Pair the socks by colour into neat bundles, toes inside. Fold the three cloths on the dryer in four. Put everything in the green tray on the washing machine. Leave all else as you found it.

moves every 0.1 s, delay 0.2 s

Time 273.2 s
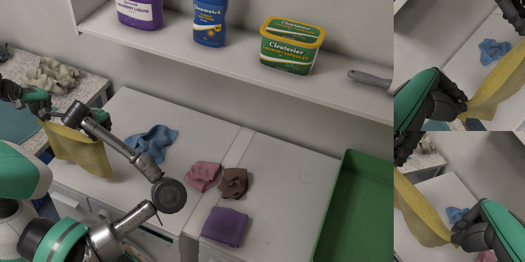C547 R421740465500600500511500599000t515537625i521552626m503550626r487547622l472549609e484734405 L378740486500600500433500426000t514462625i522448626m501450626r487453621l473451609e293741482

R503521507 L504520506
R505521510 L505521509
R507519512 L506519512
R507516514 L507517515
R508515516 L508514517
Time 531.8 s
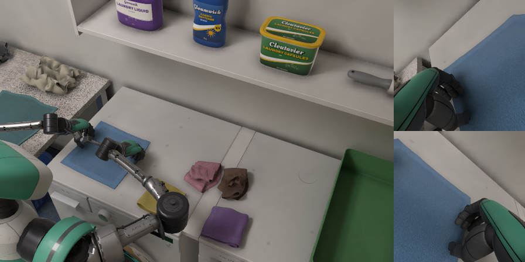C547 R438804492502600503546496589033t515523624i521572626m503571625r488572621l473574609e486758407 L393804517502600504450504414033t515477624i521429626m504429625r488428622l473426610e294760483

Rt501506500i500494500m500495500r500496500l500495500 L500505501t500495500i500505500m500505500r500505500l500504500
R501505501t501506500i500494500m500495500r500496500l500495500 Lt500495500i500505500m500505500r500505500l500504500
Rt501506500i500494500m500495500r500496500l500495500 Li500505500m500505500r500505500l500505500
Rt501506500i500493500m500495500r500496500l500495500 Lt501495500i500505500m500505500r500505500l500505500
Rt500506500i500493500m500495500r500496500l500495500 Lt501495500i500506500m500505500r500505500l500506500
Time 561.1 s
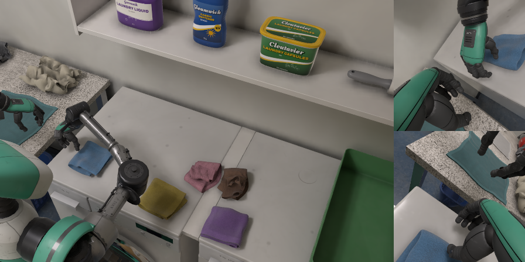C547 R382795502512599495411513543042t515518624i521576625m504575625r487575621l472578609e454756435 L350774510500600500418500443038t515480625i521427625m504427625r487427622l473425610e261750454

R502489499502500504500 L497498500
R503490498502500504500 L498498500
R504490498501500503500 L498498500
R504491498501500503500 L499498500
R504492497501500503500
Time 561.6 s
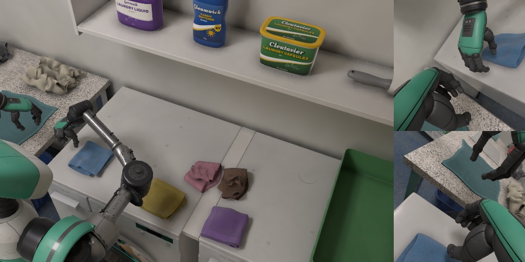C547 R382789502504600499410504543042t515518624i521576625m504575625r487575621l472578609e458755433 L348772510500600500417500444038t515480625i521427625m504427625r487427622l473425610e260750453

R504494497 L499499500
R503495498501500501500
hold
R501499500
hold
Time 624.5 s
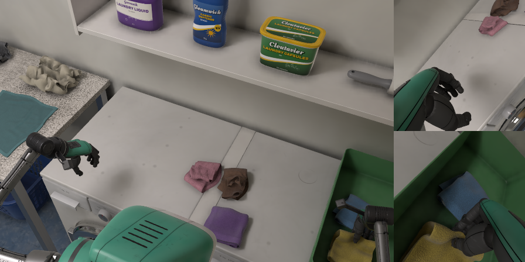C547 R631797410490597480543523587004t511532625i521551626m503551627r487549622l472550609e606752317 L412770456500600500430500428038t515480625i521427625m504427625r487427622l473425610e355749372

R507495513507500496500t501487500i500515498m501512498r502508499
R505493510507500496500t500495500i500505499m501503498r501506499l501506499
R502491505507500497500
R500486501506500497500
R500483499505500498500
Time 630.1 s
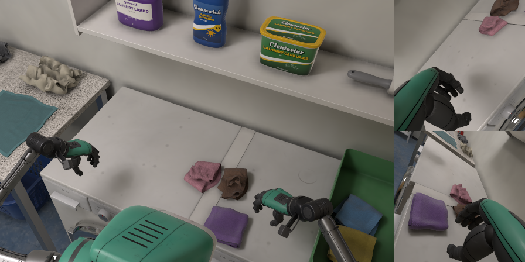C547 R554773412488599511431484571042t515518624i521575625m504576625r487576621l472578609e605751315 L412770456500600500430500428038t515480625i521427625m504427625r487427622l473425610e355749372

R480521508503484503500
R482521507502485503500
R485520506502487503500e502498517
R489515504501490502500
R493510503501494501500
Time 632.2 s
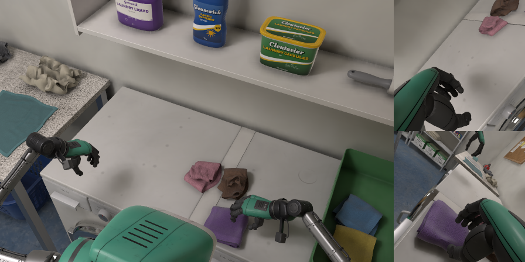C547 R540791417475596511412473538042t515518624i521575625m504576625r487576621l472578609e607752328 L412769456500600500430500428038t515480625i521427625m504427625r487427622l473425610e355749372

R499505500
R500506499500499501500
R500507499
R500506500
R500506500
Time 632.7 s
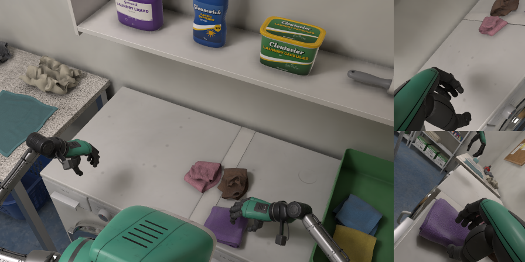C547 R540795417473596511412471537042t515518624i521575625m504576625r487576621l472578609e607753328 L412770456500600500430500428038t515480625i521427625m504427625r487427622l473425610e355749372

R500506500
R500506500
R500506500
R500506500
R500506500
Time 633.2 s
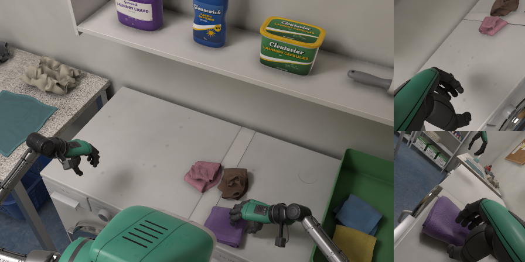C547 R540798417473596511412471537042t515518624i521575625m504576625r487576621l472578609e607753329 L412770456500600500430500428038t515480625i521427625m504427625r487427622l473425610e355749372

R500505500
R500505499
hold
hold
hold
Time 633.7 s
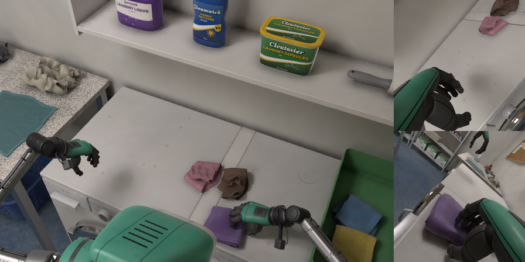C547 R540801417473596511412471537042t515518624i521575625m504576625r487576621l472578609e607754329 L412770456500600500430500428038t515480625i521427625m504427625r487427622l473425610e355749372

R500501500
R499505500
R499508500
R499508501
R500506501
R500505500m500499500
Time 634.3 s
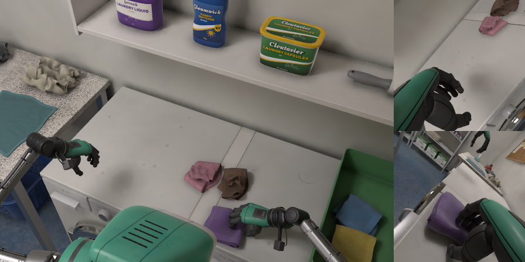C547 R540802417473596511412471537042t515518624i521575625m504576625r487576621l472578609e607754329 L412769456500600500430500428038t515480625i521427625m504427625r487427622l473425610e355749372

R500503500
R500502500
Rt499498501
Rm500499501
R500502500
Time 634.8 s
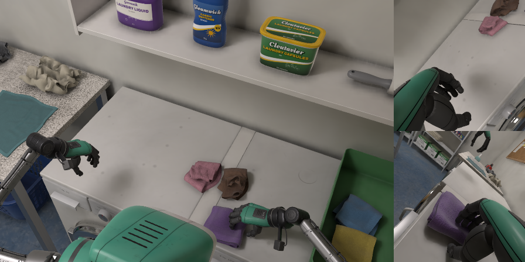C547 R540802417474596511411472537041t515519625i521575625m504576626r487576621l472578609e607754329 L412769456500600500430500428038t515480625i521427625m504427625r487427622l473425610e355749372

R500502500
Rt499498500
Rt499497500
Rm500500499
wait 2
Rt499500500i500498500m500498500r500498500l500499500
R500501500t500504500i500496500m500495500r500495500l500496500
R498501501i500496500
Rt500504500i500496500m500495500r500495500l500496500
R497500501t500504500i500496500m500495500r500495500l500496500
R497500501t500504500i500496500m500495500r500495500l500495500
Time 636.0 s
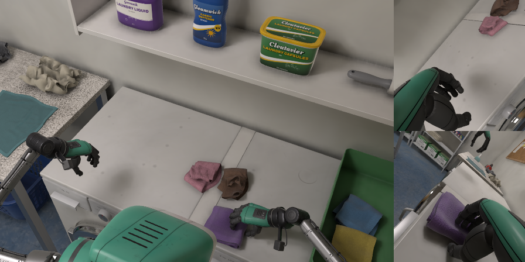C547 R539803417473596511412471537034t515522624i521572625m504571625r487572621l472574609e607754330 L412770456500600500430500428038t515480625i521427625m504427625r487427622l473425610e355749372

R497500501t500504500i500496500m500495500r500495500l500495500
R498501501t500504500i500496500m500495500r500495500l500495500
R497501501t500504500i500496500m500495500r500495500l500494500
R497501501t500505500i500496500m500495500r500495500l500494500
R497500501t500505500i500496500m500494500r500495500l500494500
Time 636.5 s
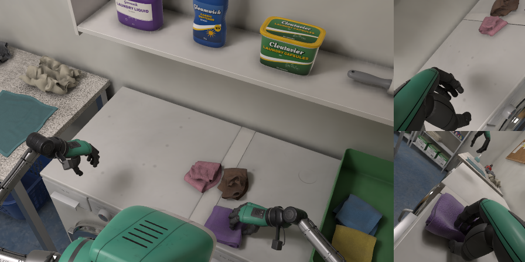C547 R538803418473596511412471537024t515527624i521566625m504565625r487565621l472568609e607754330 L412769456500600500430500428038t515480625i521427625m504427625r487427622l473425610e355749372

Rt499505500i500495500m500494500r500495500l500494500
R499501501t499506500i500495500m500494500r500495500l500494500
Rt499507499i500494500m500493499r500495500l500494500
Rt499508499i500494500m500492499r500494500l500494500
Rt499503499i500493499m500497498r500494500l500494500
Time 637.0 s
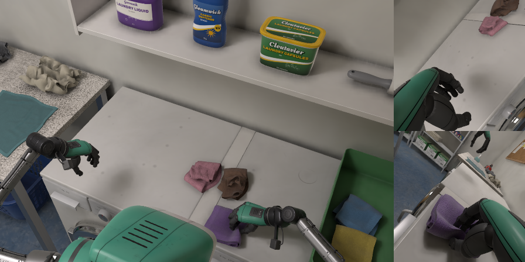C547 R537802418473596511412471537015t516530625i521561626m504560627r487558622l472558610e607754331 L412769456500600500430500428038t515480625i521427625m504427625r487427622l473425610e355749372

Ri500491499r500494500l500495500
Rt499505499i500494499m500496498l500498499
Rt500512497i499493497m500495499
Rt501519494i499491495m500494498
R501500500t501523492i499488495m501493497r501498499
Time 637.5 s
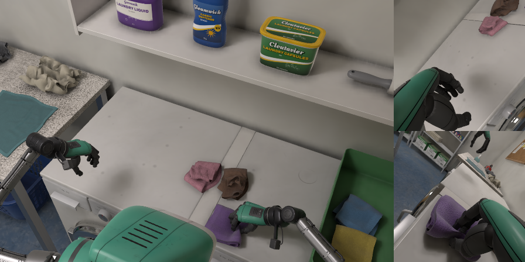C547 R537802418473596511412471537011t516530625i522557627m504556625r487551623l472550609e607754331 L412770456500600500430500428038t515480625i521427625m504427625r487427622l473425610e355749372

R500495500
R499488500500499499500
R498481501
R496474502500500498500
R493469504499501498500
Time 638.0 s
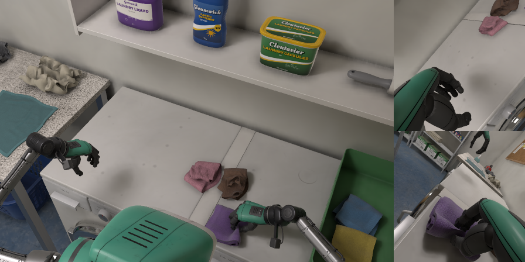C547 R537800418473596511411471536005t516535624i521557626m504555626r488549622l472550609e607754331 L412770456500600500430500428038t515480625i521427625m504427625r487427622l473425610e355749372

R490466505499501497500
R488465507498502496500
R489465507498502496500
R493465505498503496500
R498464503499504497500e498485508
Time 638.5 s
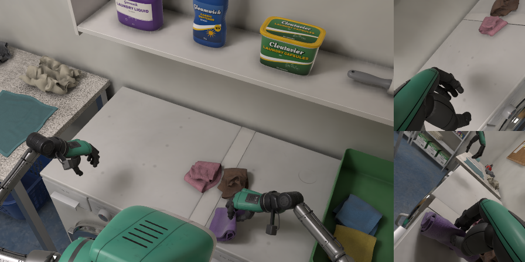C547 R533785420478597510410476538005t516535624i521557626m504555626r488549622l472550609e606751336 L412769456500600500430500428038t515480625i521427625m504427625r487427622l473425610e355749372

R503462501499506497500
R507461501498508497500
R509462500498510497500
R511466500498510498500
R513471501499511498500
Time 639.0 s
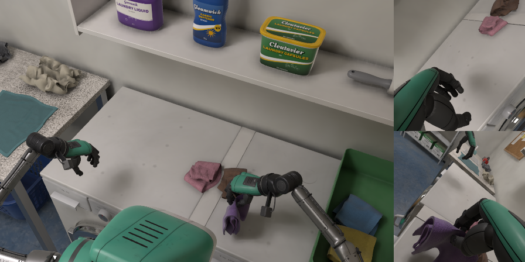C547 R533767422485599508413483546005t516535624i521556626m504555626r488549622l472550609e605744340 L412770456500600500430500428038t515480625i521427625m504427625r487427622l473425610e355749372

R515476500499511499500
R517480499499511499500
R520484498499511499500
R523485497499512499500
R526486496499513499500
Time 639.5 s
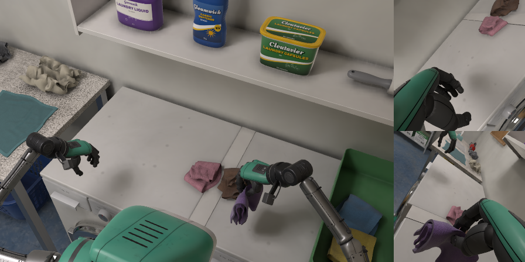C547 R540753422489599508423486562005t515535624i521556626m504555626r488549622l472550609e605741339 L412770456500600500430500428038t515480625i521427625m504427625r487427622l473425610e355749372

R528487495499513499500
R530489495499513499500
R531490494499514499500
R532490494500514499500
R533491494500514499500
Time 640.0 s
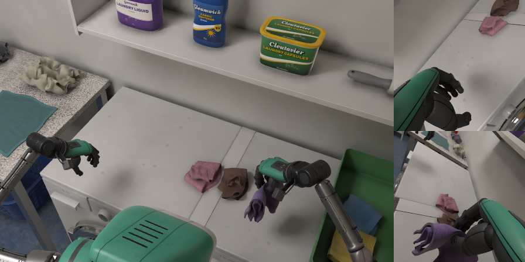C547 R555746420493599509440489579005t514535624i521556626m504555626r488549622l472550609e606742331 L412770456500600500430500428038t515480625i521427625m504427625r487427622l473425610e355749372

R533493495499513500500
R532494495499513500500
R531496495499513500500
R531496495500514499500
R531497496500514499500
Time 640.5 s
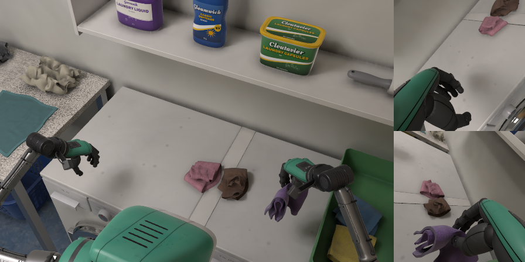C547 R570743418495599509458489590005t513535624i521556626m504556626r488549622l472550609e606743326 L412770456500600500430500428038t515480625i521427625m504427625r487427622l473425610e355749372

R530497496500513500500
R531498496500513500500
R532498495500513500500
R532498496500513499500t504519494
R532498496500513499500
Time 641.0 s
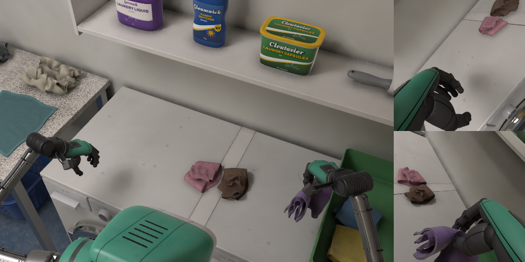C547 R586741416498599510480489597005t513535624i521556626m504556626r488550622l472550609e606745322 L412770456500600500430500428038t515480625i521427625m504427625r487427622l473425610e355749372

R532498496500513500500
R532498496500513500500m500492497
R531499496500513500500r500498499
R531499496500513500500l500499500
R531500496500513500500
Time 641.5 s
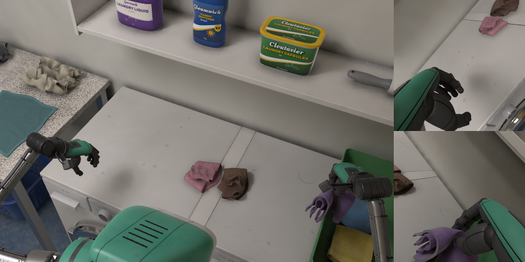C547 R602740414500599511502489599005t512535624i521555626m504556626r488550622l472550609e606747319 L412770456500600500430500428038t515480625i521427625m504427625r487427622l473425610e355749372

R532500496500513499500
R531501496500513499500i499489496
R531501496500513499500
R529501496501513500500
R526501497501512499500t506520493
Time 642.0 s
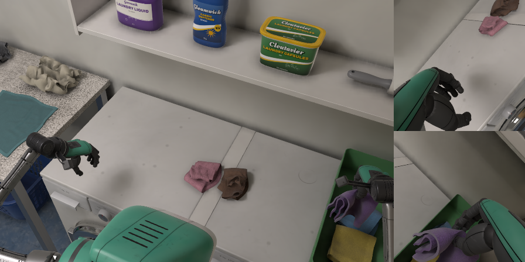C547 R618740412503599510525489596005t511535624i521555626m504556626r487550622l472549609e606747318 L412770456500600500430500428038t515480625i521427625m504427625r487427622l473425610e355749372

R522502497501510499500
R516501498500507499500
R510501499500504500500
R504500500500502500500
hold
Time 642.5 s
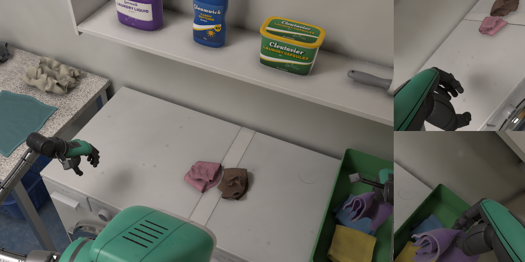C547 R631741411505599511542488590005t511535624i522555626m504556627r487550622l472549609e606748318 L412770456500600500430500428038t515480625i521427625m504427625r487427622l473425610e355749372

hold
hold
hold
hold
hold
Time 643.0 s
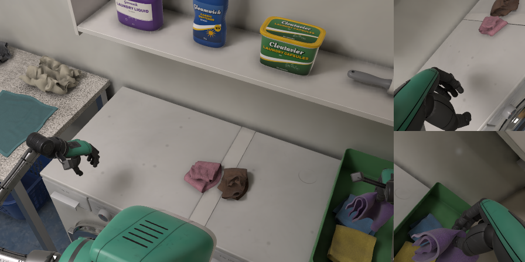C547 R632741411505599511543488589005t511535624i522555626m504556627r487550622l472549609e606747318 L412770456500600500430500428038t515480625i521427625m504427625r487427622l473425610e355749372

hold
hold
hold
hold
hold
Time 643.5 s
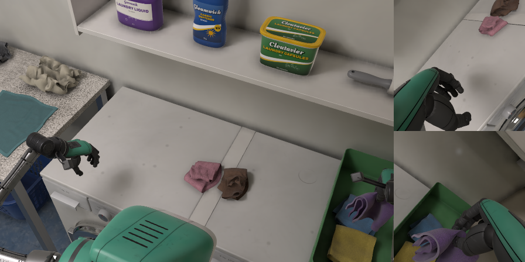C547 R632741411505599511543488589005t511535624i522555626m504556627r487550622l472549609e606747318 L412770456500600500430500428038t515480625i521427625m504427625r487427622l473425610e355749372

hold
hold
hold
hold
hold
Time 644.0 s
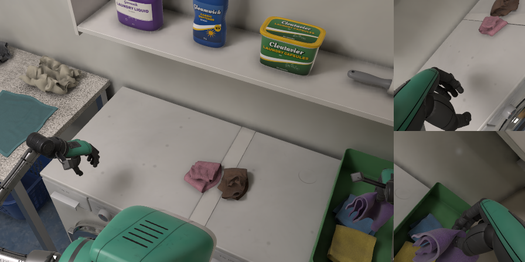C547 R632741411505599511543488589005t511535624i522555626m504556627r487550622l472549609e606747318 L412770456500600500430500428038t515480625i521427625m504427625r487427622l473425610e355749372

hold
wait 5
R501501501
R501504503499500501500
R502508505497501501500
R503511506496501502500
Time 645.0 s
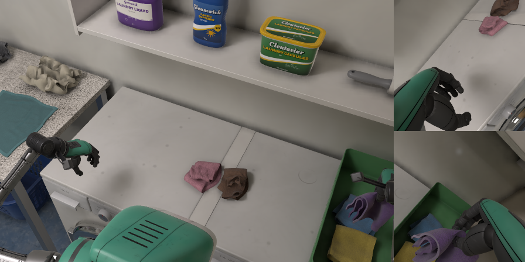C547 R632742411505599511543488589005t511535624i522555626m504556627r487550622l472549609e606747319 L412770456500600500430500428038t515480625i521427625m504427625r487427622l473425610e355749372

R504514508496500502500
R504515509495500502500
R504516509495500502500
R504516509495501503500
R504516509495500503500
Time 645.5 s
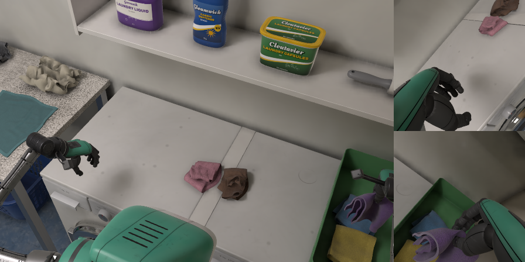C547 R633747414502600504544495590005t511535624i521554626m504556626r487550622l472549609e606747322 L412770456500600500430500428038t515480625i521427625m504427625r487427622l473425610e355749372

R504516508495500502500
R504517508495500502500
R504518508495500502500
R504518507495500503500
R503518507495500502500
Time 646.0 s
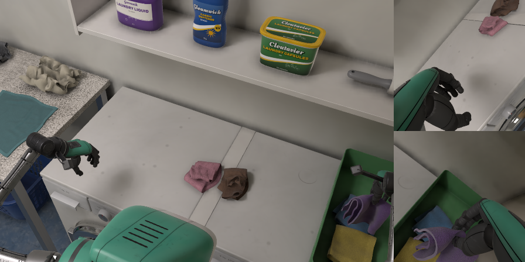C547 R635757419497600494544506589005t511535624i521554626m504556626r487550622l472549609e606746328 L412770456500600500430500428038t515480625i521427625m504427625r487427622l473425610e355749372

R503517507495501502500
R504516508496501502500
R504516509496500502500
R504515510496500502500
R505513511495500502500
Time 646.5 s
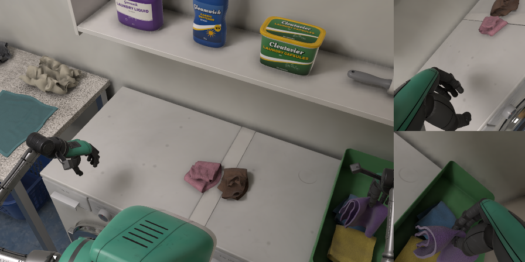C547 R637766422493599486544516588005t511535625i521554626m504556626r487549622l472549609e606747334 L412770456500600500430500428038t515480625i521427625m504427625r487427622l473425610e355749372

R507511513495500502500
R507510514
R507510515498500501500r500498500
R507510514
R507510514e496496516
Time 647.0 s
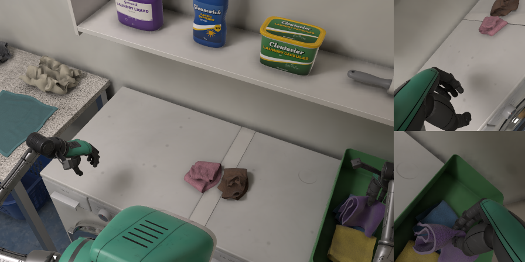C547 R640772428490597479543523587005t512535625i521554626m504555626r487549622l472549609e605746344 L412770456500600500430500428038t515480625i521427625m504427625r487427622l473425610e355749372

R507511513
R507511513
R506512512
R506513512
R505514511
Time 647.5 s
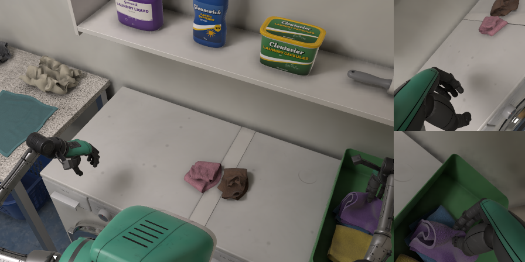C547 R644778435489597478543524587005t512535625i521554626m504555626r487548622l472549609e602745352 L412770456500600500430500428038t515480625i521427625m504427625r487427622l473425610e355750372

R505514511501500499500
R505514510
R505515509501500499500
R505515509
R505515509502501499500
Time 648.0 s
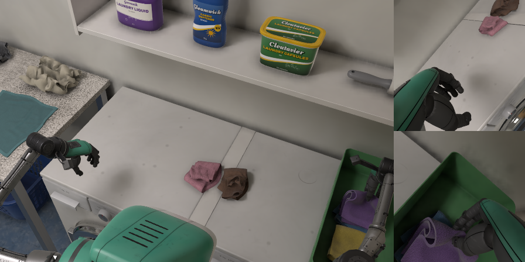C547 R646784440490597479543523587005t512535625i521554626m504555626r487548622l472549609e601747357 L412770456500600500430500428038t515480625i521427625m504427625r487427622l473425610e355750372

R504513509
R503512507
R503509505
R502506503
R501503502
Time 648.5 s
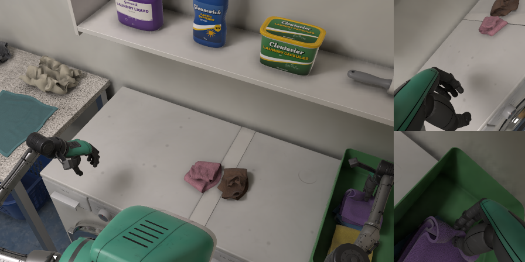C547 R648792445491598481544521587005t512535625i521554626m504555626r487548622l472549609e599749362 L412769456500600500430500428038t515480625i521427625m504427625r487427622l473425610e355750372

hold
hold
hold
R501501502501499499500t505517494i499492497m500495497r500501500l500502501
R502501504503499499500t504504498i499503499m500504499r500508500l498510502
R504501507505499498500t503490500i500516500m500515499r500518500l499521501
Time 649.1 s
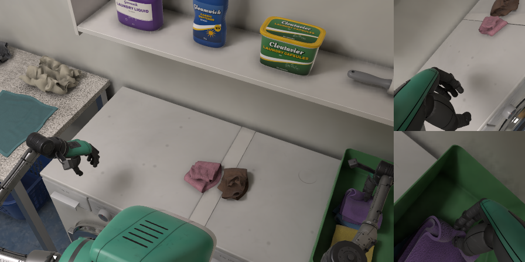C547 R649793446491598481544521587005t512535625i521554626m504555626r487548622l472550609e598750364 L412770456500600500430500428038t515480625i521427625m504427625r487427622l473425610e355750372

R505500509506500497500t503485500i500516500r500520500l500519500
R507499513507500496500t502483500i500516499m500514499r501513499l501513499
R507498514508500496500t501490500i500507500m500507500r501509499l501508499
R507496515509500496500t500497500m500503500r500506499l501505499
R507494513509500496500t500501500r500504500
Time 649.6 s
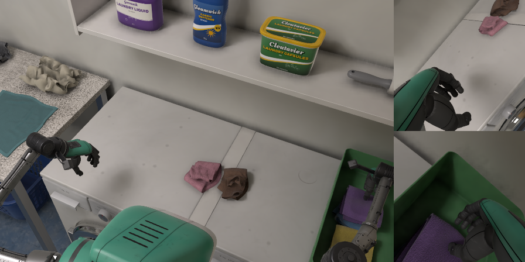C547 R651794451496599490543511589038t515520624i521574625m504573625r487570622l472572610e598751364 L412769456500600500430500428038t515480625i521427625m504427625r487427622l473425610e355750372

R506490510508500496500i500499500
R504487506507500496500l500501500
R500484501505500497500
R498482495503500498500
R496482492502500499500
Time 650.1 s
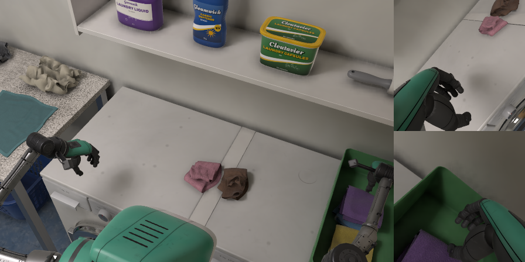C547 R654789457503600504543495590040t515519624i521574626m504574625r488575622l473577609e599751362 L412770456500600500430500428038t515480625i521427625m504427625r487427622l473425610e355750372

R496485491
R496487490e505495485
R495488490e505494485
R493489488
R493491487
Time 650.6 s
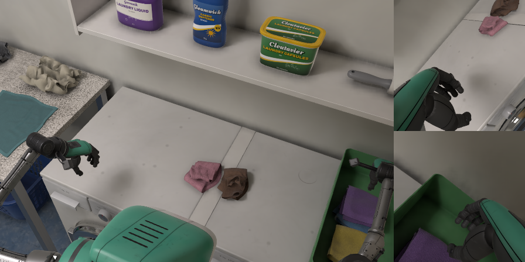C547 R652781452504600506543493590040t515519624i521574626m504574625r488575622l473577609e602749354 L412769456500600500430500428038t515480625i521427625m504427625r487427622l473425610e355749372

R492491486500499500500
R492492485
R491492484
R491492484500499501500
R491492484500498501500
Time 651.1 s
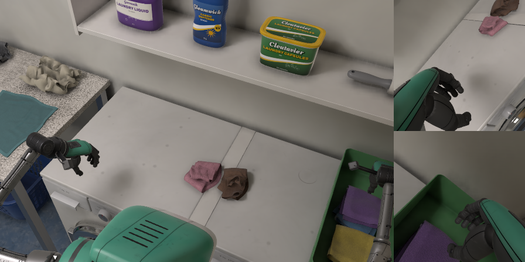C547 R648778446504600506543493590040t515519624i521574626m504574625r488575622l473577609e605749346 L412770456500600500430500428038t515480625i521427625m504427625r487427622l473425610e355750372

R491492484
R491493484500499500500
R491493485500499500500
R491492486500498500500
R491492486
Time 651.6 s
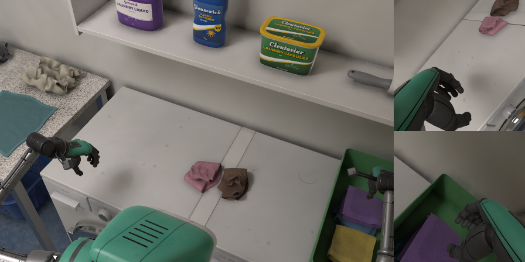C547 R643774437504600507541492591040t515519624i521574626m504574625r488575622l473577609e606749334 L412770456500600500430500428038t515480625i521427625m504427625r487427622l473425610e355750372

R491492486500498501500
R491493486500498501500
R490493487500498500500
R490493486499498500500
R490492486499497500500
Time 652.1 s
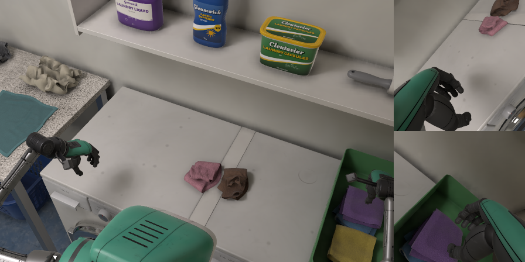C547 R639770431503600507538492592040t515519624i521574626m504574625r488575622l473577609e607750329 L412770456500600500430500428038t515480625i521427625m504427625r487427622l473425610e355750372

R490493487500497500500
R489493487500497500500
R489493487500497501500
R490494488
R491495489500498500500
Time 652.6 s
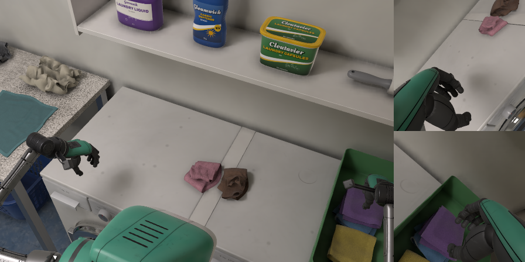C547 R634767424503600507534492594040t515519624i521574626m504574625r488575622l473577609e606750322 L412770456500600500430500428038t515480625i521427625m504427625r487427622l473425610e355750372

R493496492500498500500
R496497495
R498498497
hold
hold
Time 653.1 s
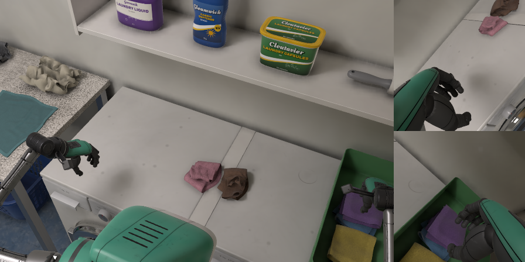C547 R631765420503600507531492595040t515519624i521574626m504574625r488575622l473577609e606750317 L412769456500600500430500428038t515480625i521427625m504427625r487427622l473425610e355750372

hold
R494500502500498500500t500495500i500506500m500506500r500506500l500506500
R487500505500495500500t500489500i500511500m500511500r500511500l500511500
R478499508499492500500t500484500i500516500m500516500r500515500l500512500
R471498510499489500500t500482500i500517500m500517500r500517500l500512498
R464498512499487500500t500483500i500517500m500517500r500517500l500511496
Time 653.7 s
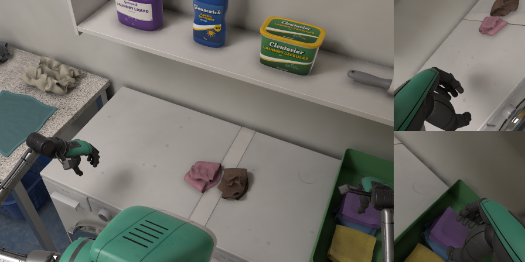C547 R627765421502600507527493596055t515512624i521582626m504582625r488583622l472586609e606750317 L412769456500600500430500428038t515480625i521427625m504427625r487427622l473425610e355750372

R460499513499485501500t500485499i500512499m500515500r500515500l500510495
R459500515499485501500i500508499r500510500
R461500515499484500500t500496499i500504499l499507497
R461499516499484500500l499506497e502496516
R463499516500484500500l499505497e501495517
